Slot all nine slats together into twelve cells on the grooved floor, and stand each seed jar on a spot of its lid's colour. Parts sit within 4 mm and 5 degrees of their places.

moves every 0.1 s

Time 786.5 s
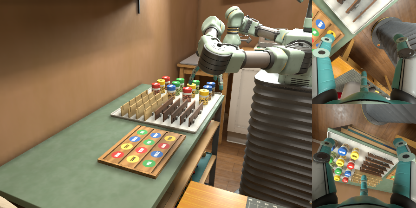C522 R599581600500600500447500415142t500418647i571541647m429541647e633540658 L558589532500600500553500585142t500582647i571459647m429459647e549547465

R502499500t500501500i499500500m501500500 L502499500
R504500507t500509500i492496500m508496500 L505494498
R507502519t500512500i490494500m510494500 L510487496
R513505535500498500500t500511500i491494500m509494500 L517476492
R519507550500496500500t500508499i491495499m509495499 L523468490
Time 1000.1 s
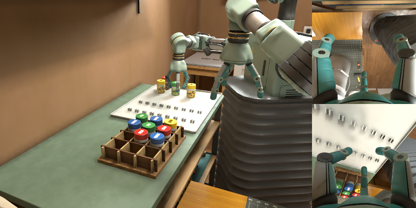C522 R528611585499600500584500446064t500460646i535520646m466520646e564561642 L559568443500600500492500600142t500582647i571459647m429459647e579534381

R531499570
R531499570
R531499570
R531499570
R531499570
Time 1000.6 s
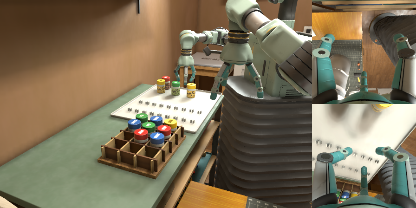C522 R541611614500600500584500446064t500460646i535520646m466520646e597555656 L559568443500600500492500600142t500582647i571459647m429459647e579534381

R531500570
R531503569
R528511561501501500500
R523520550
R515523532
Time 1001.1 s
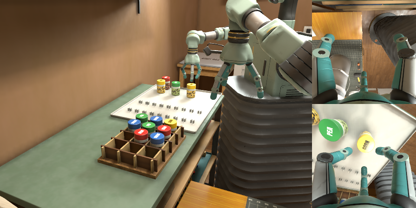C522 R554616644500600500584500445064t500460646i535520646m466520646e622548657 L559568443500600500492500600142t500582647i571459647m429459647e579534381

R508521517
R503512505500500500500
R502505500
hold
hold
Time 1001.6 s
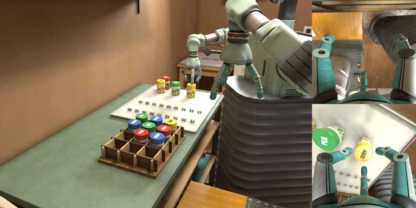C522 R555621647500600500584500445064t500460646i535520646m466520646e624548657 L559568443500600500492500600142t500582647i571459647m429459647e579534381

hold
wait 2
R500498498
R499498497
hold
hold
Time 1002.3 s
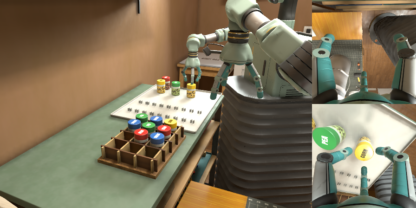C522 R555621646500600500584500445064t500460646i535520646m466520646e623548657 L559568443500600500492500600142t500582647i571459647m429459647e579534381

R501499499
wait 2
R502507499
R502516499t500503500i497498500m503498500
R502522499500499500500t500504500i496498500m504497500e495507501
R501520500
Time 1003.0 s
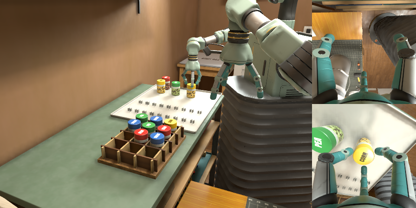C522 R555627646500600500584500446058t500463646i532519646m468518646e622549657 L559568443500600500492500600142t500582647i571459647m429459647e579534381

R500513500t500504500i496498500m504498500
Rt500504500i496498500m504498500
Ri496498500m504498500
Rt500504499i494496498m506496498
Rt500517494i477486490m522487490
Rt500530487i464479479m535479479
Rt500533484i461477474m539478474
Ri462478475m538478475
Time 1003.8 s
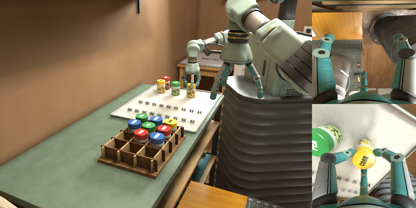C522 R555629646500600500584500446048t500468645i528517646m473516645e621550657 L559568443500600500492500600142t500582647i571459647m429459647e579534381

hold
Ri462477475
Rt500531485
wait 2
R501489499
R501478499
R501462499
R501451499
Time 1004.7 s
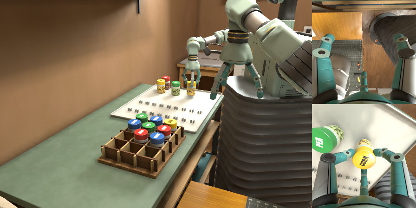C522 R555624646500600500584500446048t500468645i528517646m473516645e623549657 L559568443500600500492500600142t500582647i571459647m429459647e579534381

R501444499
R501445499
R501454499e499497500
R501466499
R501481499
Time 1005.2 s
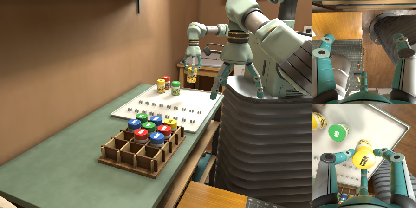C522 R555602646500600500584500446048t500468645i528517646m473516645e625547657 L559568443500600500492500600142t500582647i571459647m429459647e579534381

R501491499
hold
hold
hold
B500500504
B500500514
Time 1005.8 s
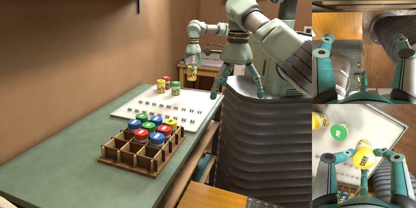C522 R555601646500600500584500446048t500468645i528517646m473516645e624546657 L559568443500600500492500600142t500582647i571459647m429459647e579534381

B500500530
B500500545
B500500559
B500500568
B500500575
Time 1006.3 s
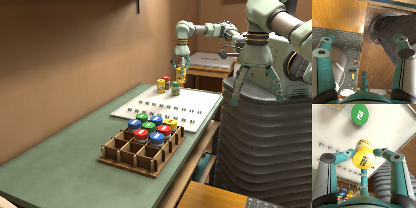C522 R533601632500600500592500461048t500468645i528517646m473516645e600546654 L571568432500600500475500597142t500582647i571459647m429459647e602534374

B500500577
B500500575
B500500569
B500500560
B500500547
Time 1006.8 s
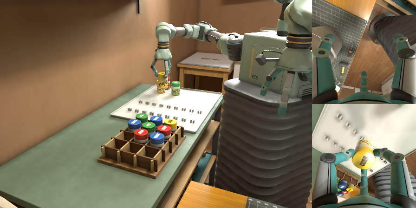C522 R507601604500600500599500485048t500468645i528517646m473516645e566546642 L593568420500600500452500588142t500582647i571459647m429459647e637534372

B500500532
B500500516
hold
hold
R498498489 B500500500
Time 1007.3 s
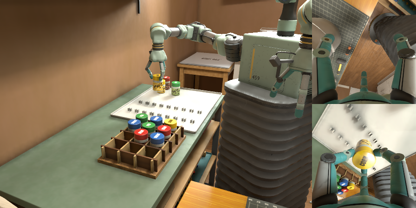C522 R501601597500600500600500491048t500468645i528517646m473516645e558546638 L599568419500600500447500585142t500582647i571459647m429459647e645534372

R494498475
R488498454
R483498439
R480498429500504500500
R479498425500508500500
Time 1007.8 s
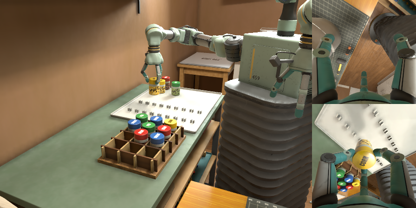C522 R495601577500600500600500490048t500468645i528517646m473516645e541552630 L599568418500600500447500585142t500582647i571459647m429459647e645534372

R480498424500512500500
R480497424500514501500
R480497424500515501500e446515437
R479498424500515501500e452511434
R479498424500515500500e457506430
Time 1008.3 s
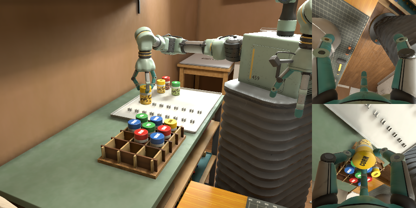C522 R485601544500600500595500470048t500468645i528517646m473516645e516560604 L599568419500600500447500585142t500582647i571459647m429459647e645534372

R479498424499515500500e463499429
R479498424499515501500e469492429
R479498425500515501500
R479498425500512501500
R480499427500508501500e486493424
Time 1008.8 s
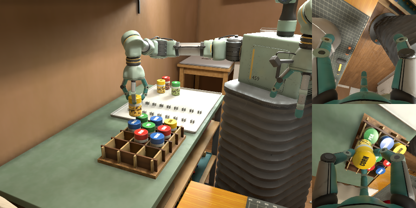C522 R475601510501600501586500449048t500468645i528517646m473516645e502558572 L599568418500600500447500585142t500582647i571459647m429459647e646534373

R482506434e492494431
R485514446
R491518466
R496517484
R499511497
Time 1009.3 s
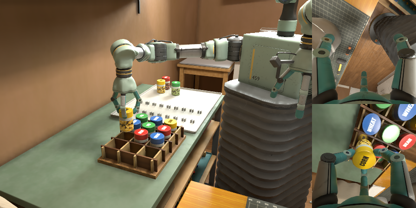C522 R469607487500600501584500446048t500468645i528517646m473516645e500558550 L599568418500600500447500585142t500582647i571459647m429459647e646534372

hold
hold
hold
hold
hold
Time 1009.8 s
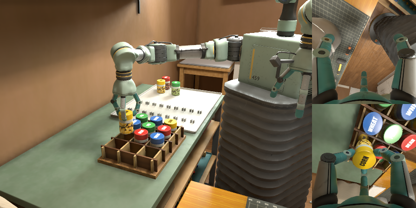C522 R469608488500600500584500446048t500468645i528517646m473516645e500560550 L599568418500600500447500585142t500582647i571459647m429459647e646534372

hold
R501498502
hold
R501498502
Ri463476475m537477476
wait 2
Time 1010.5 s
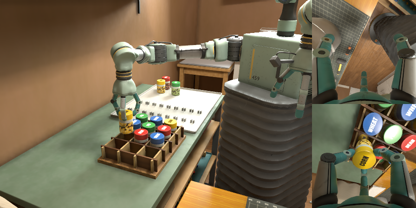C522 R469608488500600500584500446048t500468645i528516646m473516645e500560550 L599568418500600500447500585142t500582647i571459647m429459647e646534372

R500507504
R499517506500501500500
R499527506
R500529504
R501531502
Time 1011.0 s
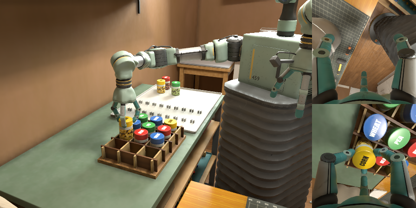C522 R468618489500600500584500446048t500468645i528516646m473516645e501565552 L599568418500600500447500585142t500582647i571459647m429459647e646534372

R501530501
R501524500
R501516500t500524490i470481484m529481484
R501507501t500509497i489493496m511493496
R502501501t500499500i501500500m499500500
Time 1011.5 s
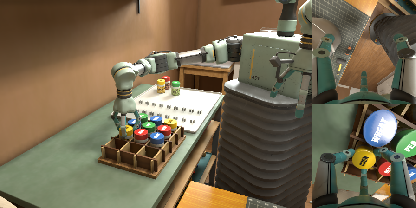C522 R468627489500600500584500446050t500466645i529517646m472516646e502571551 L599568418500600500447500585142t500582647i571459647m429459647e646534372

Rt500498500i502501500m498501500
Rt500497500i502502500m498502500
Rt500497500i503502500m498502500
hold
Rt500499500m497502500
R501497501t500499500i502501500m497501500
R501487501t500499501m497501501
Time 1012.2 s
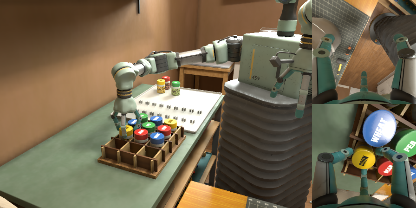C522 R468627489500600500584500446060t500462646i533519646m468519646e502571552 L599568418500600500447500585142t500582647i571459647m429459647e646534372

R501475503t500498501
R505461512i501500501
R510457526
R517465545
R523480561
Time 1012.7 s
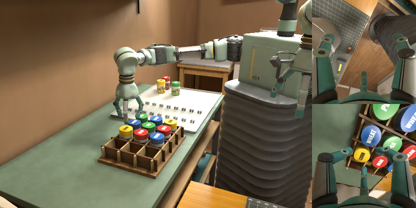C522 R470614494499600500584501446063t500460647i535520647m466520647e501563560 L599568418500600500447500585142t500582647i571459647m429459647e646534372

R526493571
R527498574
R527500574e524505570
R528500573500500499500e529503568
R528499573e534499566
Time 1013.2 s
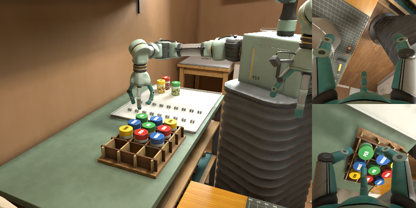C522 R483611528499600500584501446063t500460647i534520647m466520647e510563593 L599568418500600500447500585142t500582647i571459647m429459647e646534372

R528499572e539491565
R528499572
R528499572
R528499573
R528499573
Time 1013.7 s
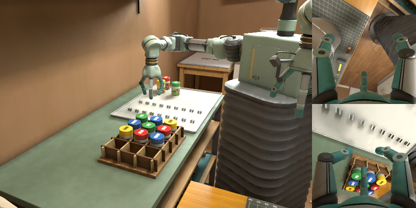C522 R493611558500600500584500446063t500460647i534520647m466520647e531557621 L599568418500600500447500585142t500582647i571459647m429459647e646534372

R528499572
R528498572
R528498572e566473532
R528498572e564478525
R528499572
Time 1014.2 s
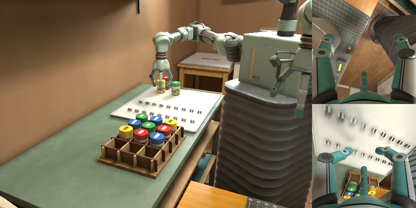C522 R506611590500600500584500446063t500460647i534520647m466520647e560545639 L599568419500600500447500585142t500582647i571459647m429459647e645534372

R528499572
R528499573
R528499572e551488506
R528498572
R528499572
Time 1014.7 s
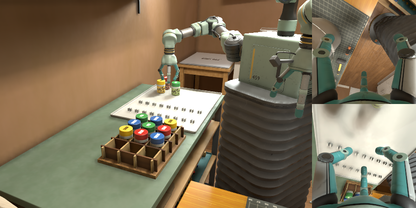C522 R519611625500600499584500446063t500460647i534520647m466520647e585538643 L599568419500600500447500585142t500582647i571459647m429459647e645534372

R528500572
R527504570e525499500
R523513561
R519522548
R512524530
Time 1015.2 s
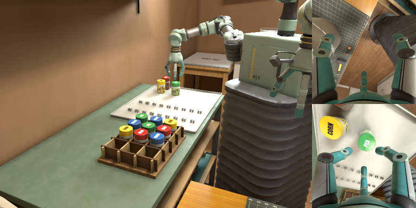C522 R529616654500600499584500446063t500460647i534520647m466520647e596538643 L599568419500600500447500585142t500582647i571459647m429459647e645534372

R506519514
R502510504
hold
hold
hold
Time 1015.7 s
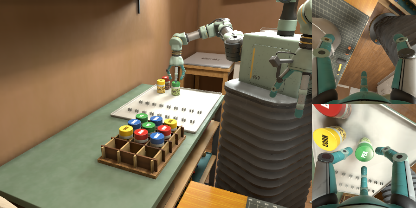C522 R531621658500600500584500446063t500460647i534520647m466520647e596540644 L599568418500600500447500585142t500582647i571459647m429459647e645534372

hold
hold
R501499499
hold
hold
R502498499
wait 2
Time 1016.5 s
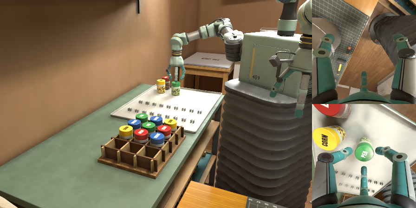C522 R531621658500600500584500446063t500460647i534520647m466520647e596540644 L599568419500600500447500585142t500582647i571459647m429459647e645534372

hold
R502507499
R502515499t500504500i496498500m504498500
R502522499t500505500i495497500m505497500
R502521500t500505500
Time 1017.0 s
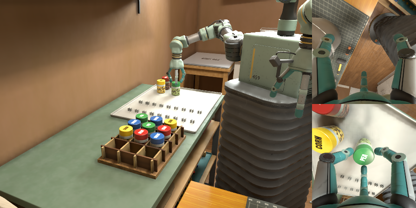C522 R531626658500600500584500446057t500463647i532518647m468518647e596542644 L599568419500600500447500585142t500582647i571459647m429459647e645534372

R501514500t500505500i495497500m505497500
Rt500501500i495497500m501500500
Ri499500500m501499500
Rt500513496i483491494m517490494
Rt500527489i469482483m532481483
Rt500535483i459477472m541476472
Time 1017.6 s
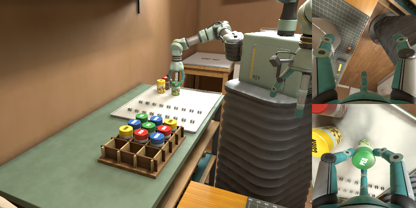C522 R531630658500600500584500446049t500467646i527516646m472517646e595544644 L599568419500600500447500585142t500582647i571459647m429459647e645534372

hold
Ri461477473
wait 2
R502486499e504496499
R501472499e506488498
R500451498e506476496
R497438494e503470495
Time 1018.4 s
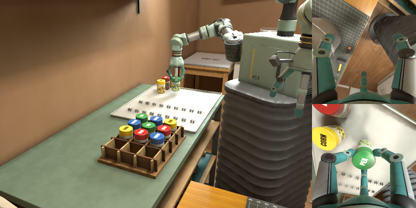C522 R531619657500600500584500446048t500468646i527516646m472517646e597541644 L599568419500600500447500585142t500582647i571459647m429459647e645534372

R488436481
R476444466
R464463452
R457480443
R454493438e453507499
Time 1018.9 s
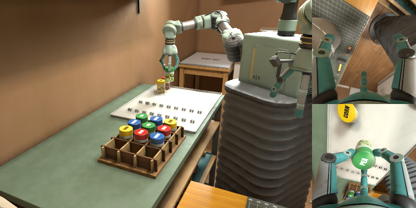C522 R517601640500600500584500446048t500468646i527516646m472517646e589530642 L599568418500600500447500585142t500582647i571459647m429459647e645534372

R454497438
R454498437
R455498437
R456498436
R457498435e437528483
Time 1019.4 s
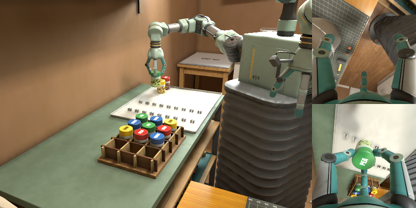C522 R496601612500600500584500446048t500468646i527516646m472517646e564536639 L599568419500600500447500585142t500582647i571459647m429459647e645534372

R460498434
R463498431
R468498430
R472498427
R477498425
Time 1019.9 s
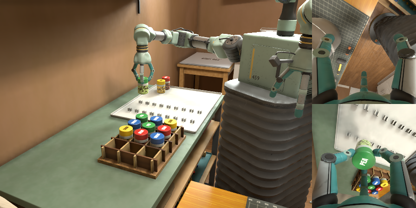C522 R480601581500600500584500446048t500468646i527516646m472517646e536554626 L599568419500600500447500585142t500582647i571459647m429459647e645534372

R482498423e446534448
R488498422e453513449
R492497422e459499450
R497496422i462476473m539475473e463494449
R502496422e466496446
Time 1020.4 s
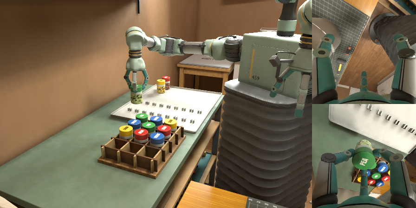C522 R475601546500600500584500446048t500468646i527516646m472517646e516561604 L599568418500600500447500585142t500582647i571459647m429459647e645534372

R507498422e469493444
R510498422
R514498423
R517497423e480498438
R520498424e484496437
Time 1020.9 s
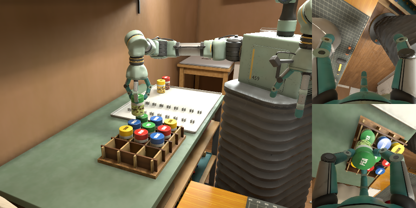C522 R480601511500600501584500446048t500468646i527516646m472516646e504559578 L599568418500600500447500585142t500582647i571459647m429459647e645534373

R520498424e488498434
R520498424e492499430
R520498424e496494428
R520498424
R519499426
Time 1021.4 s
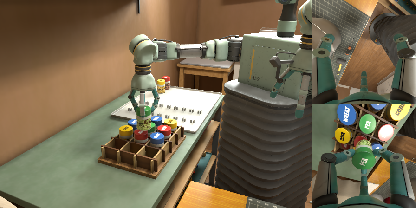C522 R488601477500600501584500446048t500468646i527516646m472516646e500557548 L599568418500600500447500585142t500582647i571459647m429459647e646534373

R518506434
R515514447
R510519467
R505517484
R501510497
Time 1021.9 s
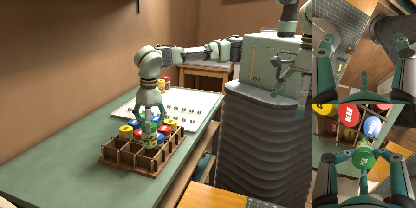C522 R493607458500600501584500446048t500468646i527516646m472516646e504559527 L599568418500600500447500585142t500582647i571459647m429459647e646534373

hold
hold
hold
R501498501
hold
hold
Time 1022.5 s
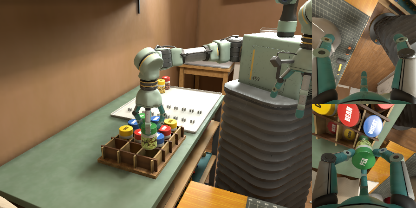C522 R493608458500600500584500446048t500468646i527516646m472516646e504560527 L599568418500600500447500585142t500582647i571459647m429459647e646534373

hold
R500498503
hold
Ri463475473
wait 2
R501508502
R501518502
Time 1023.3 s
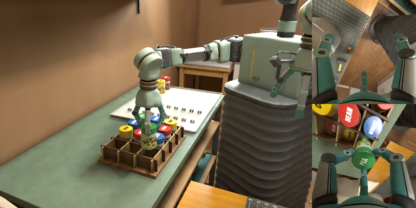C522 R493609458500600500584500446048t500467646i527516646m472516646e504561527 L599568418500600500447500585142t500582647i571459647m429459647e646534373

R501528502
R501531501
R501532501e503518500
R501531501e503516498
R501524502
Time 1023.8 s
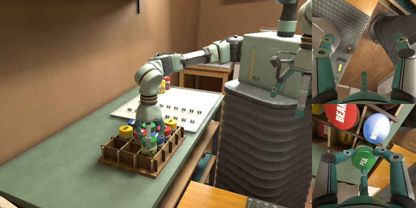C522 R493623458500600500584500446048t500467646i527516646m472516646e505569528 L599568418500600500447500585142t500582647i571459647m429459647e646534373

R501516502t500525490i470480483m531480483
R501507501t500509497i489493496m512493496
Rt500499500i501500500m499500500
Rt500498500i501501500m498501500
Rt500497500i502502500m497501500
Rt500497500i503502500m497502500
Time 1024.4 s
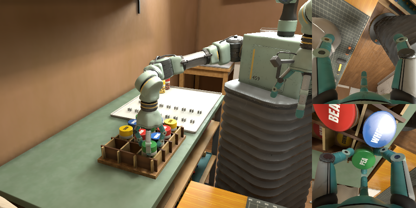C522 R493627458500600500584500446054t500464646i530517646m470518646e505572528 L599568418500600500447500585142t500582647i571459647m429459647e646534373

Rt500495500i505503500m496502500
Rt500497500
R501496502
R501487502
R500474504
